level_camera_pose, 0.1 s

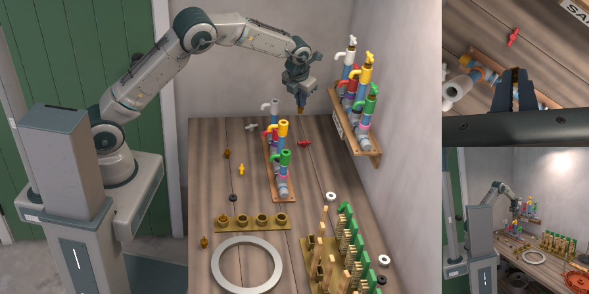R 277 906 1313, 20 96 18, 68 0 -74, 6. Base. Camera 1898, 1 64 76, 100 -1 0
R569726578520596518568500426006 B500500500

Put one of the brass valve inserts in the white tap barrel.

R563723582522596514555500417000
